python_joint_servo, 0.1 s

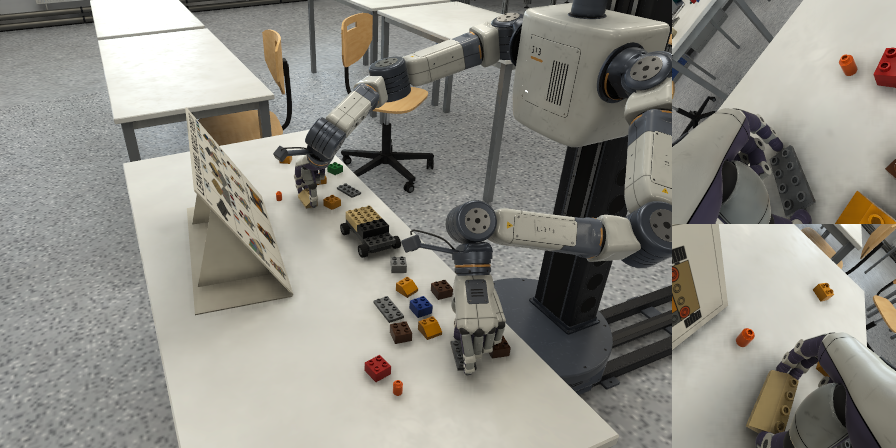R joints 76 11 -85 50 49 -107 128, 668 -191 783, 0 0 -100, -2 -100 0, 59, tips 15 9 124, 24 83 125, 6 84 125, -10 40 65, -21 39 59. L joints 44 41 -40 83 18 -98 85, 617 420 771, 0 0 -100, -39 -92 0, 44, tips 15 -6 120, 15 -87 121, 6 -44 74, -10 -40 66, -22 -39 60. Torso joints 600. Base. Camera 1066 959 1455, -32 -78 -53, -92 39 -2
right.servo_j([1.328, 0.195, -1.485, 0.879, 0.862, -1.871, 2.234])
right.gripper.move(0.059)
right.move_thumb(0.015, 0.009, 0.124)
right.move_index(0.024, 0.083, 0.125)
right.move_middle(0.006, 0.084, 0.125)
right.move_ring(-0.010, 0.040, 0.065)
right.move_little(-0.021, 0.039, 0.059)
left.servo_j([0.774, 0.723, -0.691, 1.448, 0.310, -1.715, 1.478])
left.gripper.move(0.044)
left.move_thumb(0.015, -0.006, 0.120)
left.move_index(0.015, -0.087, 0.121)
left.move_middle(0.006, -0.044, 0.074)
left.move_ring(-0.010, -0.040, 0.066)
left.move_little(-0.022, -0.039, 0.060)
torso.move(0.600)
base.move(0.000, 0.000, 0.000)

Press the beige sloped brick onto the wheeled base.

right.servo_j([1.351, 0.214, -1.472, 0.953, 0.866, -1.898, 2.214])
right.gripper.move(0.043)
right.move_thumb(0.017, 0.045, 0.117)
right.move_index(0.023, 0.065, 0.123)
right.move_middle(0.005, 0.068, 0.121)
right.move_ring(-0.010, 0.040, 0.063)
right.move_little(-0.020, 0.039, 0.056)
left.move_ring(-0.010, -0.040, 0.067)
left.move_little(-0.021, -0.039, 0.060)
